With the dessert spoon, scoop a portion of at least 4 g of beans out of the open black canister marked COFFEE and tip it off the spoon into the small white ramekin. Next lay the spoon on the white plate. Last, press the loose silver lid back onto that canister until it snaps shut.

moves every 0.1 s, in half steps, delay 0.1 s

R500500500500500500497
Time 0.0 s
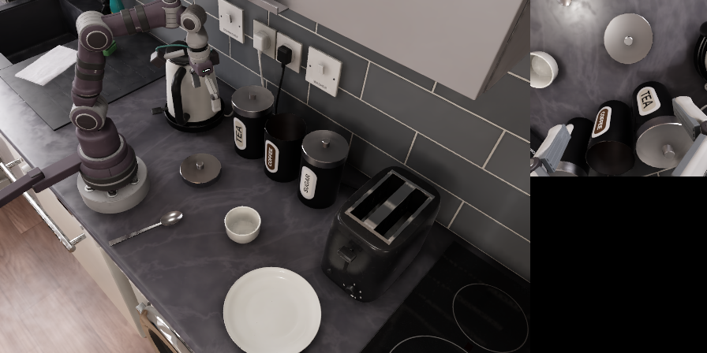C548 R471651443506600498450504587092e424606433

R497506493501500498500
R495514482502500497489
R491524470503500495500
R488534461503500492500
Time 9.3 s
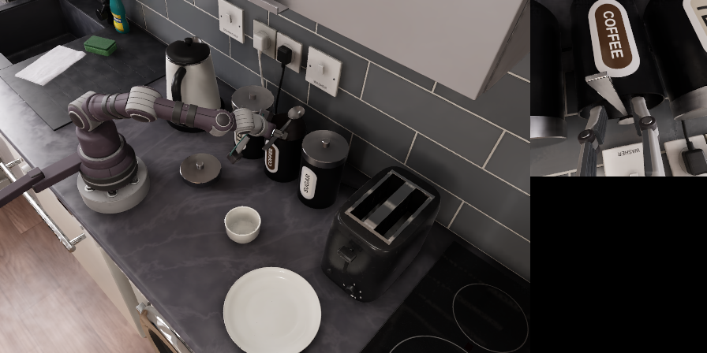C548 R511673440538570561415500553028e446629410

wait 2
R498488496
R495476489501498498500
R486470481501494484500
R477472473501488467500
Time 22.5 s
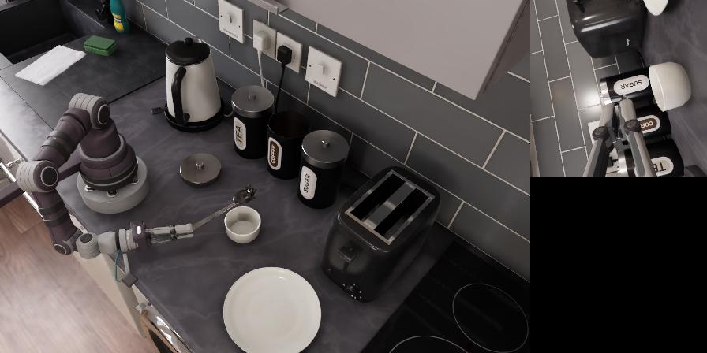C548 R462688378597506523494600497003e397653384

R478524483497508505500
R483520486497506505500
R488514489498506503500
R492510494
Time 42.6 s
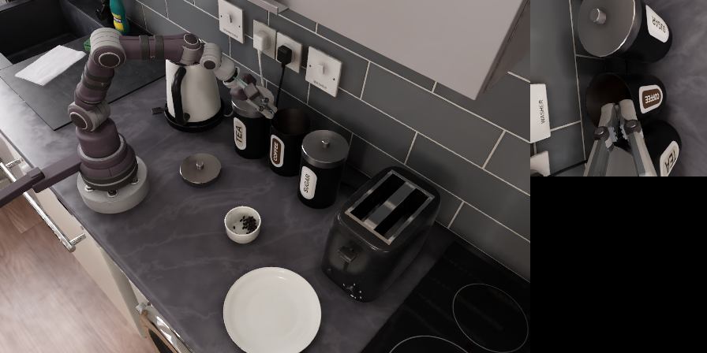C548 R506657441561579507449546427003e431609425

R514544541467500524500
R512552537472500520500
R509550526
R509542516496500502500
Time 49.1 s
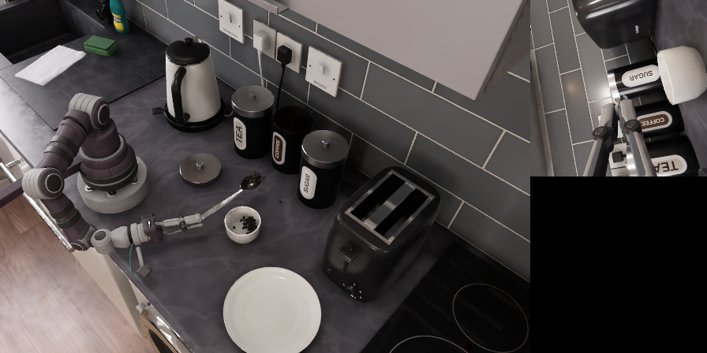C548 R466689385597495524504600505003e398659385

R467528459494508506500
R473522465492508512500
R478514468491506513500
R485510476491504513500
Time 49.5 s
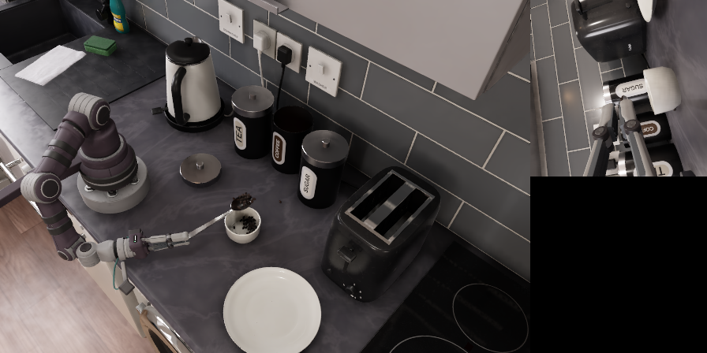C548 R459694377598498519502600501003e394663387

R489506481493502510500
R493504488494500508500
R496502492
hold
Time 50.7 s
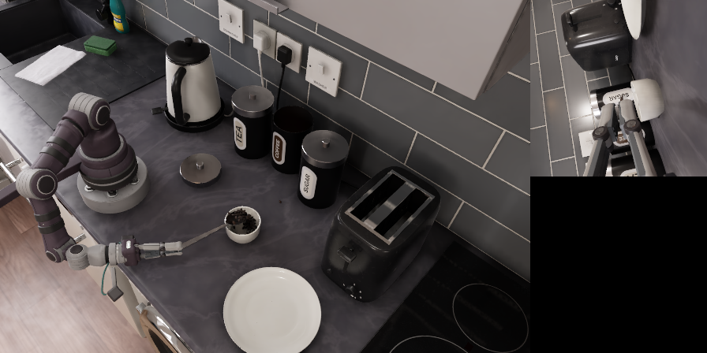C548 R457695373598509517492599494003e394659386

R504472505479502527500
R507468507478500529500
R512462508478500529500
R515456510478500529500
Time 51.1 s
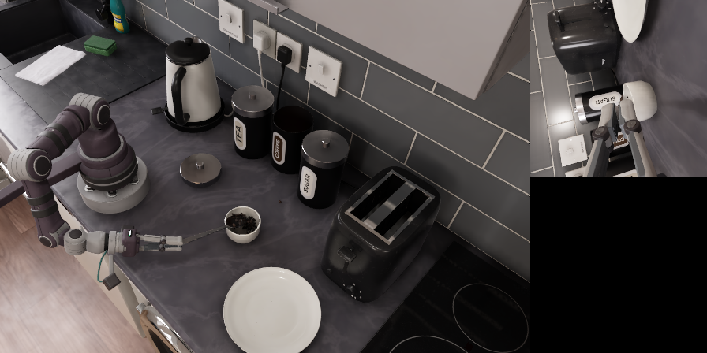C548 R457692374596524515479596484003e397643385

R517452514477500530500
R519452515476500532500
R522454517476500532500
R523456516477500530500
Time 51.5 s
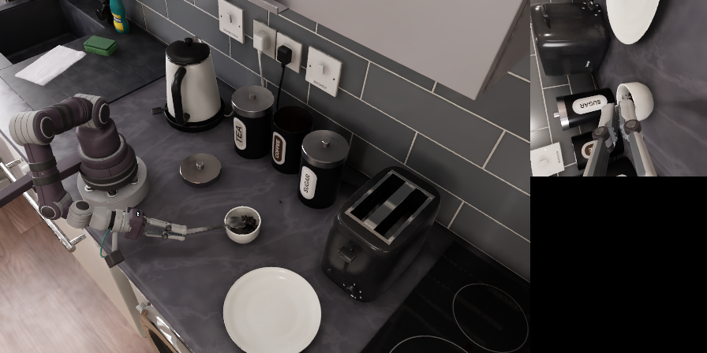C548 R460683376589546509459586470003e403625391

R522466514482500524500
R515476510489498517500
R508488506
R503494502498500503500
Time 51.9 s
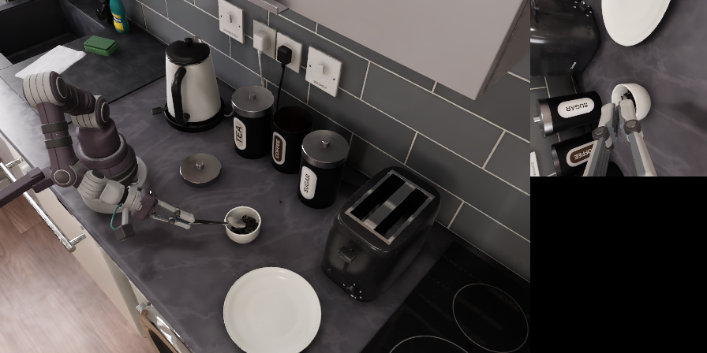C548 R464677378580560503446574460003e409614401

hold
hold
hold
R496490502501504498500
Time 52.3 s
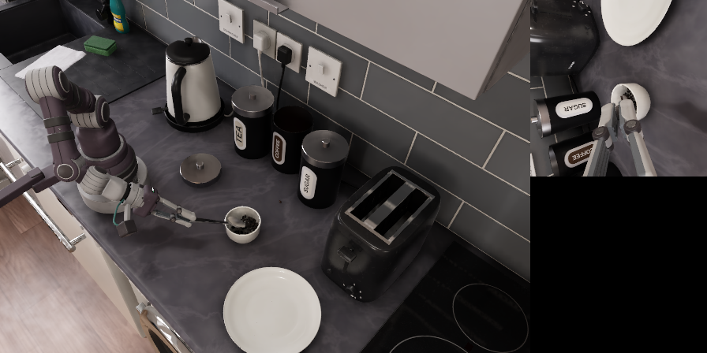C548 R464676379579561502445573459003e410613402

R490480508503508495500
R479462513506518492500
R473450515511526488500
R476458503513532485500
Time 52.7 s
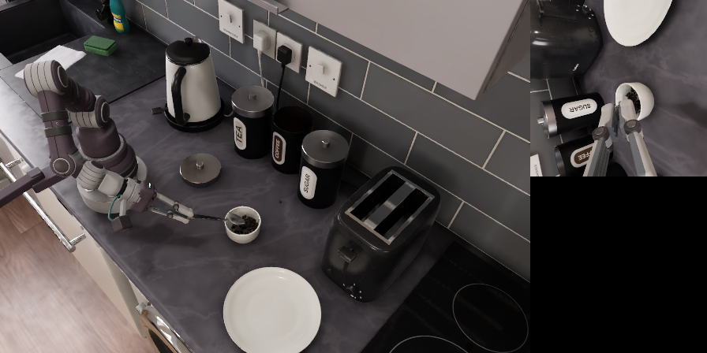C548 R463673380581559499445575463003e409611405

R487478487513534480500
R502510461514534478500
R515536442516534477500
R523554429517532475500
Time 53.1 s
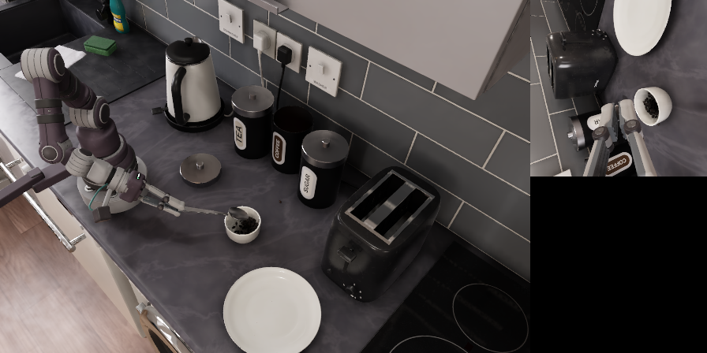C548 R460668378585551487448583480003e407609408

R527562424515532474500
R531568425516530472500
R534570424517530471500
R537572424517528471500
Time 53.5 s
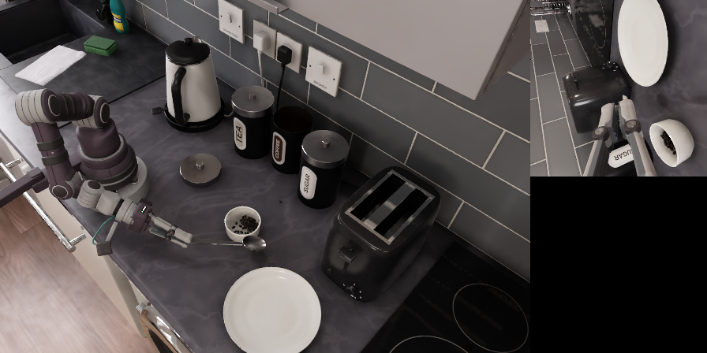C548 R465678365589539475459591498003e406622393

R540574423517526468500
R542582427516522470500
R539588435514520471500
R527586456511514481500
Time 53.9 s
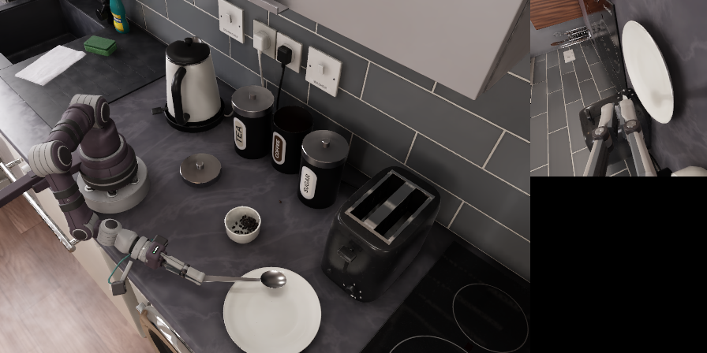C548 R472691352590525464478597513003e408643384

R513576477
R504556493
R501538498
hold
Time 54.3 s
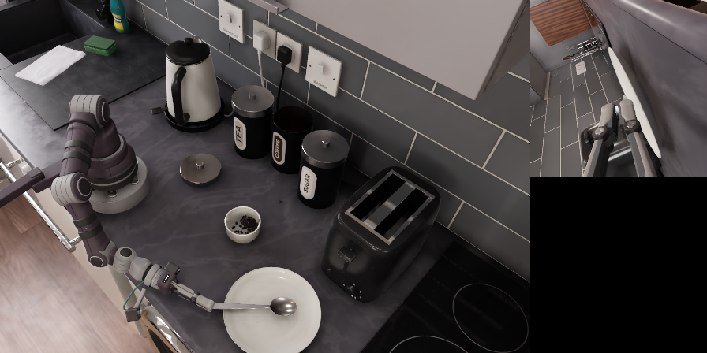C548 R475704346590519460488598518003e411662384

R500508500
hold
hold
R500500500500500500510
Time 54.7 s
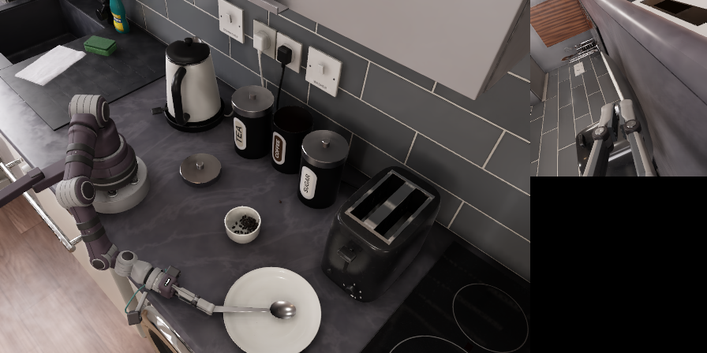C548 R475707346590519460487597518003e412665385

R500500500500500500509
hold
hold
hold
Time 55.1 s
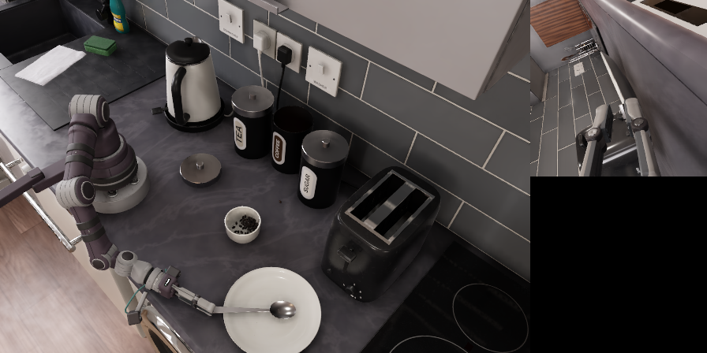C548 R475707346590519460487597518013e412664385

hold
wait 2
R488498504502500501500
R474498507502500504500
R458494513504500508500
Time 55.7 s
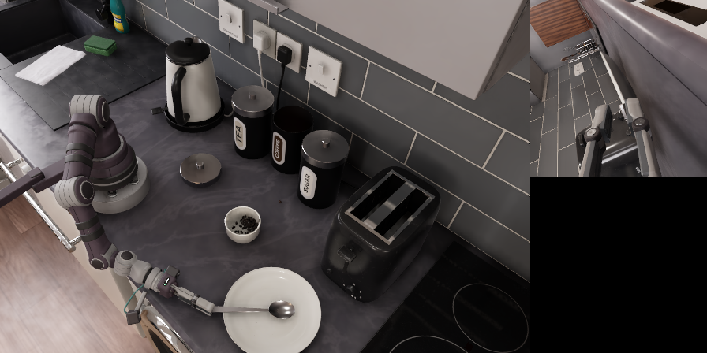C548 R475707346590519460487597519015e411664384

R447486518507500512500
R453458527511498519500
R466434537515494527508
R482436567524486536500
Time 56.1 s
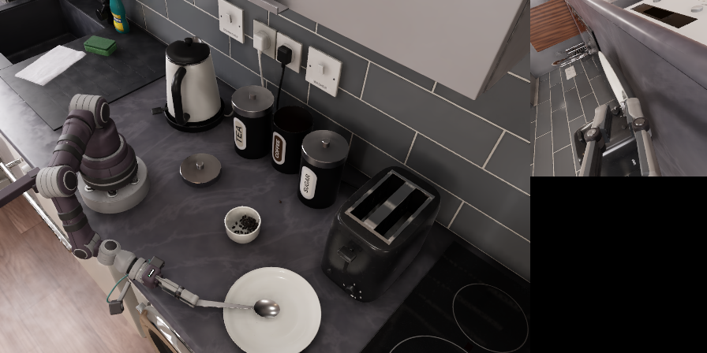C548 R466702350588529462479595523015e406655383

R489454596533480541514
R493470618539474546500
R496476625542472545508
R497478626543470543500
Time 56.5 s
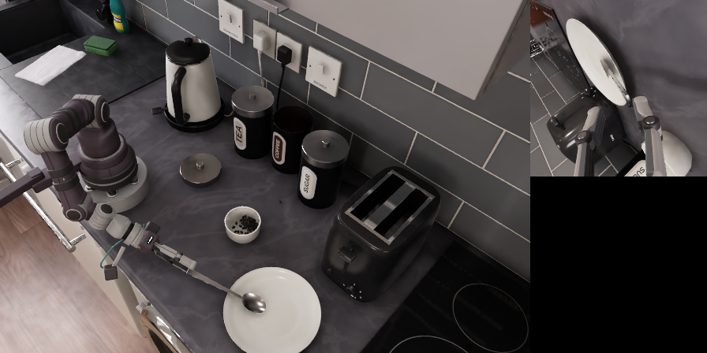C548 R464694366580556480453581536030e408630388

R497480626544470542508
R497484626546470543500
R496486628547470541505
R498490629545470537500
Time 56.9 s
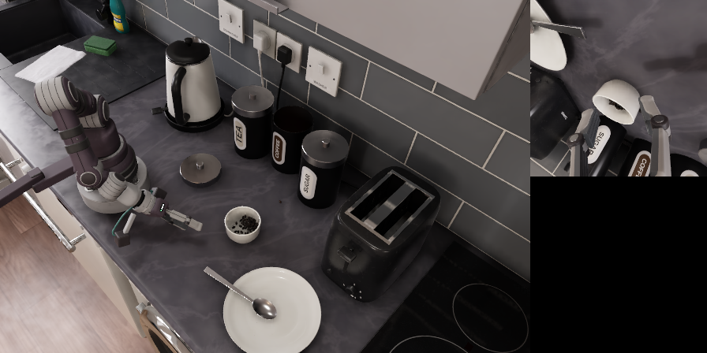C548 R463691388564576510429555544041e414616398

R498496629545470533500
R497504630543472529500
R497510630540474527500
R499514631537476525500
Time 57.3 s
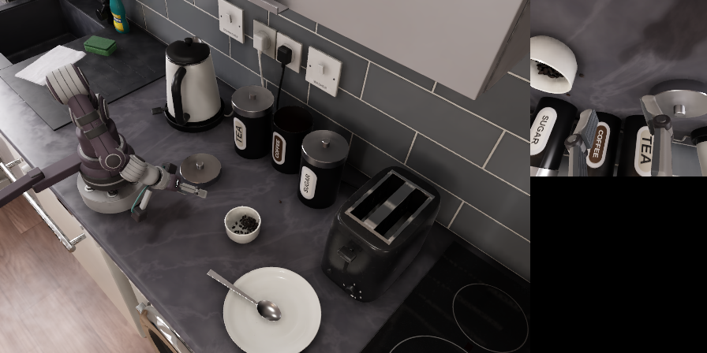C548 R463690411545580540413528541043e418613403

R497518630536476522500
R499518624535478519500
R497518611532482517500
R500514587525486512500
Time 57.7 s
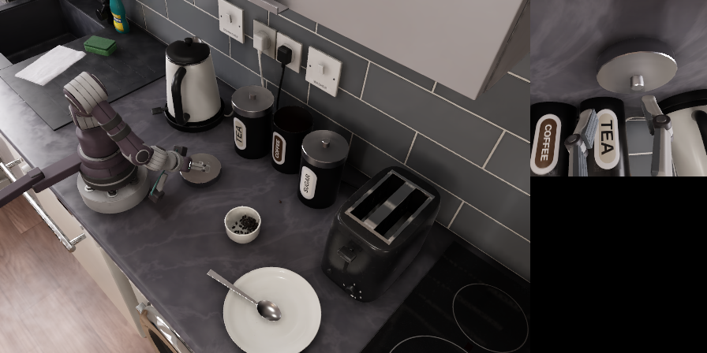C548 R462693430529575559406510534043e425617402

R499510559518490509500
R499504533
hold
R499500504
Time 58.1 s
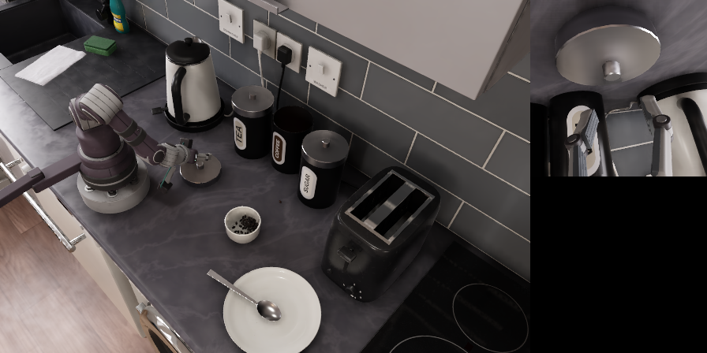C548 R462695443520569570404500528043e431622400

hold
hold
R500510500
R500522500
R500538500
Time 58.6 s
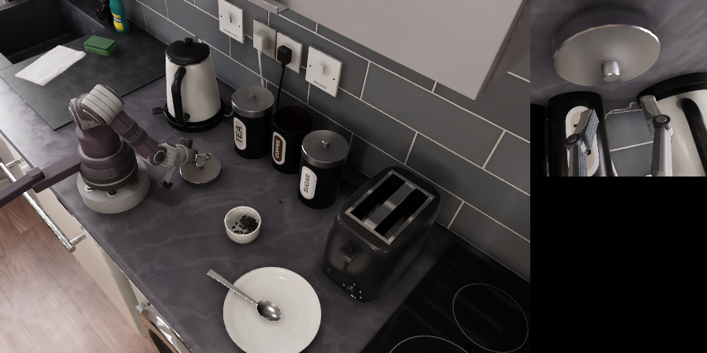C548 R462696443520569570404500528043e431622400

R500546500
R500544500
R500536500
hold
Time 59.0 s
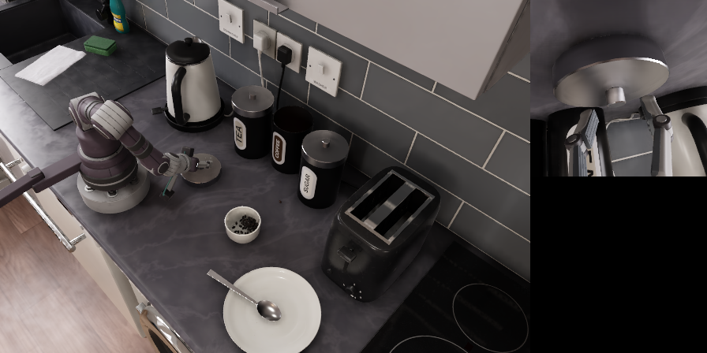C548 R462703443520568570404500528043e435628397

R500508500
hold
R500500500500500500460
R500500500500500500460
R500500500500500500460
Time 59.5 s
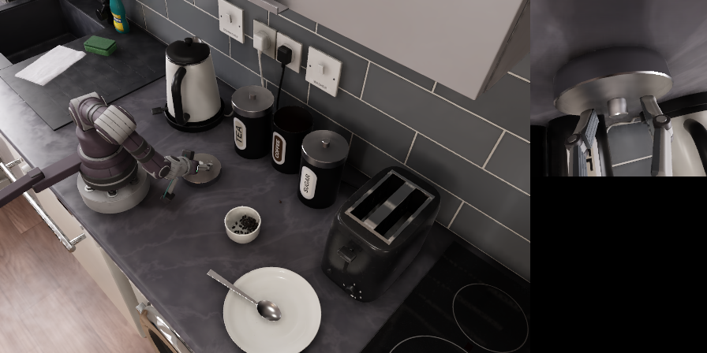C548 R462705443520569570404500528043e436631397

hold
R500500500500500500461
hold
hold
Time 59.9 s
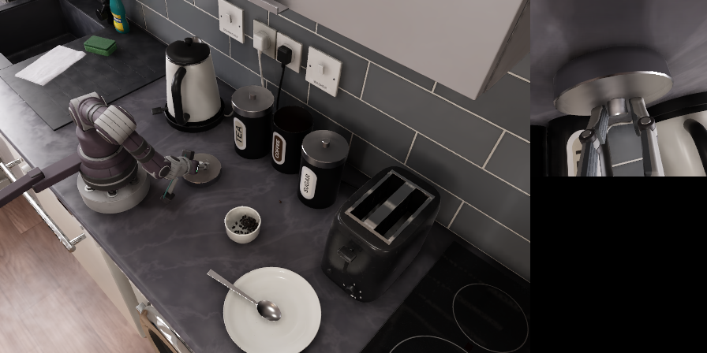C548 R462705443520569570404500528018e436631397

hold
hold
hold
hold
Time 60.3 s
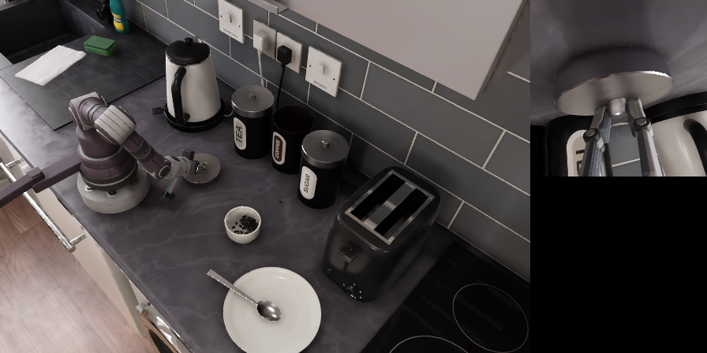C548 R462705443520569570404500527017e436631397

hold
R500488500
R500472500
R504442501500504500500
R511414502500506500500
R517392504500512500500
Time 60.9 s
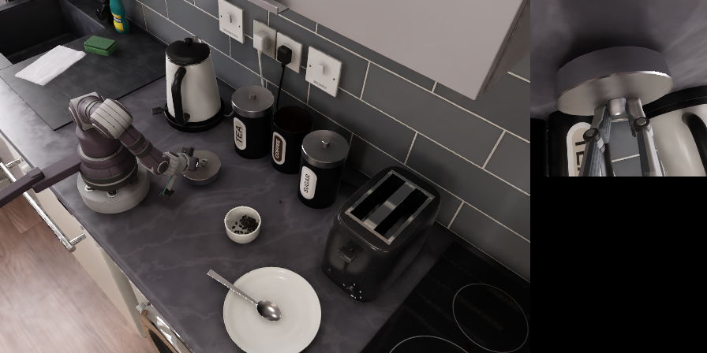C548 R462702443520569570404500528017e434626398

R522378507499516502500
R523372508499518502500
R526372508499520502500
R532376510500520500500
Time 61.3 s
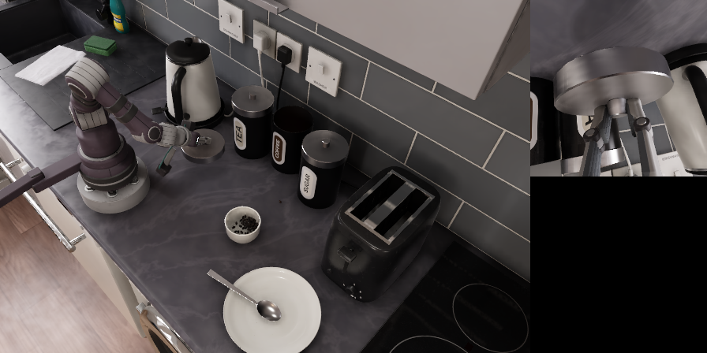C548 R466680444526570567407500536017e424611409

R543382512500522500500
R567406518500522500500
R593432524500522500500
R616462527501524498500
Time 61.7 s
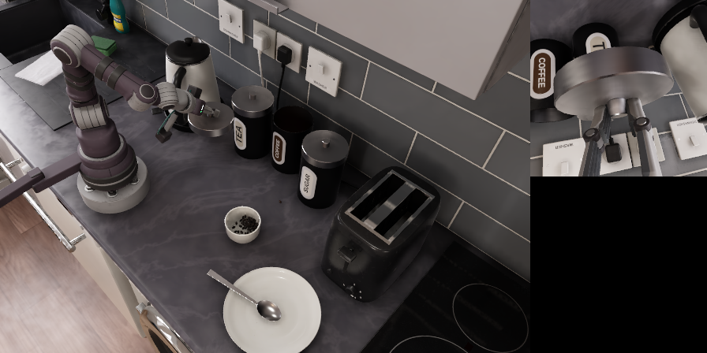C548 R473660445534571562412500548017e418606420

R626482527502524497500
R630496529502524497500
R631502528502522497500
R631504528504522498500
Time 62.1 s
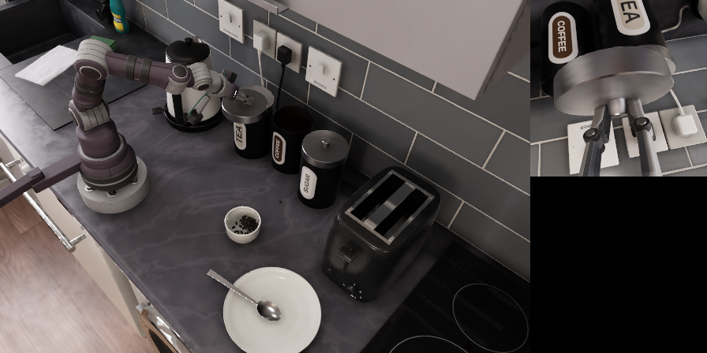C548 R494655450542570557419500559017e429611416

R625508526504522498500
R601520522502518497500
R573532517501514498500
R542540509
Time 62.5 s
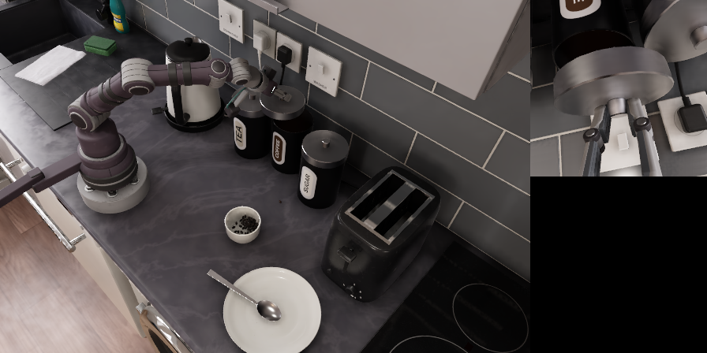C548 R515657455549569553427500568017e445622420

R521540504
R507536500
R502530501
R500520500
